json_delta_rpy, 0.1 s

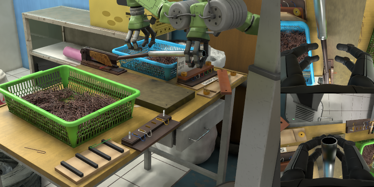R 201 136 159, -25 27 -93, -28 90 34, 0, tips 19 -8 146, 18 8 146, -18 8 146, -18 -7 146. L 447 228 170, -12 -8 -99, -30 95 -4, 42, tips 18 29 130, 18 -29 131, -18 -29 131, -18 28 131. Base. Camera -819 983 621, 79 -46 -41, -51 -86 -1

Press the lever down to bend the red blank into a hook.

{"right": {"position": {"x": -2.5, "y": 2.4, "z": -7.8}, "grip": 0.02}, "left": {"position": {"x": -13.3, "y": -6.6, "z": -17.2}, "grip": 0.34}}
